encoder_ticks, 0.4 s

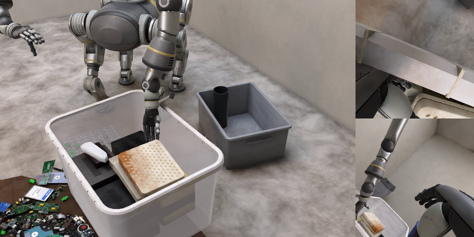R joints 63 66 -73 94 13 48 18, 518 -190 519, 28 67 -69, 23 65 72, 81, tips 12 -11 103, 18 89 104, 3 90 105, -11 90 102, -23 85 87. L joints 77 27 -97 43 -8 -24 -50, 612 321 243, 81 37 -45, 37 27 89, 75, tips 12 4 104, 18 -83 105, 4 -83 105, -10 -83 102, -23 -83 88. Torso joints 13. Camera 1717 772 1151, -78 -26 -57, -29 96 -3
2768,2800,1214,3120,2194,2594,2252,81,12,-11,103,18,89,104,3,90,105,-11,90,102,-23,85,87,2922,2361,946,2536,1962,1777,1477,75,12,4,104,18,-83,105,4,-83,105,-10,-83,102,-23,-83,88,13

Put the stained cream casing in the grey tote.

2768,2800,1214,3119,2194,2594,2252,80,12,-12,103,18,88,105,3,90,105,-11,89,102,-23,87,86,2937,2286,938,2358,1996,1885,1456,74,13,4,104,17,-83,105,4,-84,105,-10,-83,102,-24,-84,88,13
